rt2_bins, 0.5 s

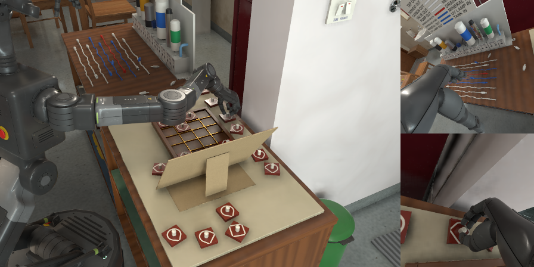R 647 -484 47, 0 0 -100, 57 -82 0, 15, tips 15 32 124, 24 62 125, 6 62 125, -10 41 66, -21 40 59. L 468 185 413, 0 0 -100, -100 0 0, 96, tips 15 12 123, 21 -106 124, 4 -106 125, -13 -107 122, -28 -104 102. Base. Camera -522 -1042 926, 68 40 -61, 52 -86 1

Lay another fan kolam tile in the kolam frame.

0 128 128 125 128 128 128 247 128 131 128 128 124 129 128 121 128 128 128 128 128 127 128 128 128 128 128 128 128 0 128 128 128 128 128 128 128 128 128 128 128 128 128 128 128 128 128 128
